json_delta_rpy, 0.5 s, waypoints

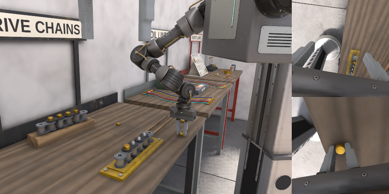R 184 -201 17, 0 0 -100, 83 -56 0, 22. L 481 380 448, -1 0 -100, 77 -64 0, 110. Base. Camera 470 760 440, -11 -96 -25, -99 11 3

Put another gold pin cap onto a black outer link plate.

{"right": {"position": {"x": 48.0, "y": 1.0, "z": 36.6}, "rotation": {"roll": 0.0, "pitch": -0.1, "yaw": 0.0}, "grip": 0.00}, "left": {"position": {"x": 0.0, "y": -0.2, "z": 0.1}}, "base": {"forward": 0.2, "left": 0.0, "turn_left": 0.0}}
